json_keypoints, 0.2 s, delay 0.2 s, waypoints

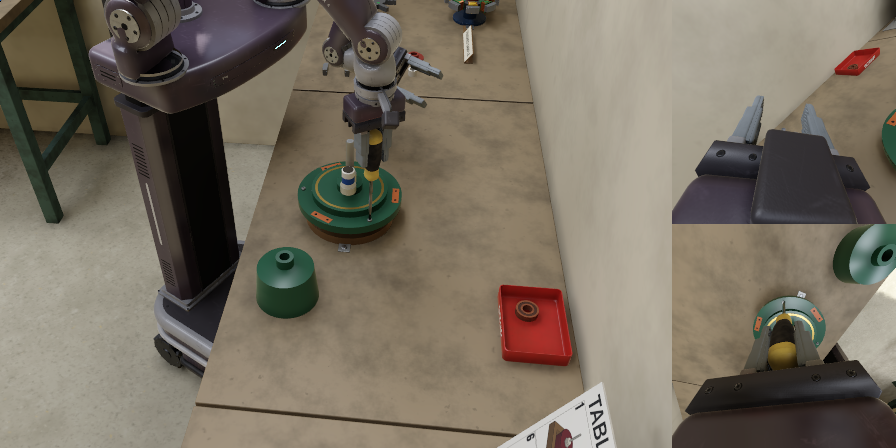R 488 -89 220, -1 1 -100, -50 -87 0, 30. L 450 173 214, 100 -4 -7, -7 -76 -65, 56. Base. Camera 1014 -917 944, -44 60 -67, 81 59 -1
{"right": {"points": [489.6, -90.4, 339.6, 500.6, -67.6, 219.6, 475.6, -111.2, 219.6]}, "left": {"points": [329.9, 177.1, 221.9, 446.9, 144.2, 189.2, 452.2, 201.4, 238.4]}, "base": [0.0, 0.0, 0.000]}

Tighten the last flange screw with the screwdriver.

{"right": {"points": [490.3, -88.3, 334.6, 488.3, -68.3, 214.5, 487.9, -108.9, 214.7]}, "left": {"points": [329.9, 178.7, 221.1, 446.6, 144.8, 188.5, 452.4, 202.0, 237.8]}, "base": [-0.3, 0.5, 0.000]}
